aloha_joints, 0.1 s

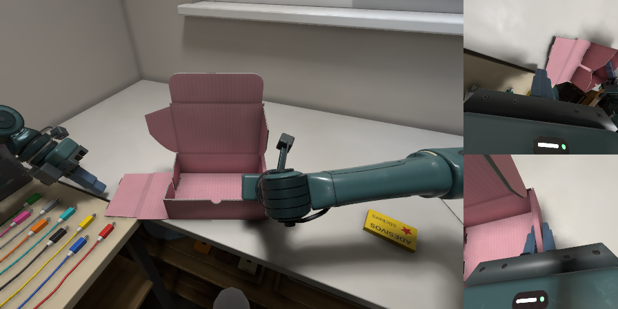R joints 82 31 -99 125 -150 88 -81, 470 -75 38, 74 0 -68, -1 -100 -1, 9. L joints 52 65 -50 89 108 -84 18, 463 310 30, -1 -57 -82, 0 -82 57, 0. Torso joints 246. Base. Head 0 40. Camera 114 0 423, 77 0 -64, 0 -100 0
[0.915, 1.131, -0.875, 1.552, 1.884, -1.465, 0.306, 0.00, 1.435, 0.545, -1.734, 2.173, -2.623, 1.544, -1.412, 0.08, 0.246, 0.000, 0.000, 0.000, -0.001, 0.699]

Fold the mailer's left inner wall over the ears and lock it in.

[0.911, 1.116, -0.879, 1.527, 1.877, -1.467, 0.283, 0.00, 1.404, 0.615, -1.720, 2.203, -2.673, 1.453, -1.366, 0.00, 0.245, 0.000, 0.000, 0.000, 0.000, 0.699]
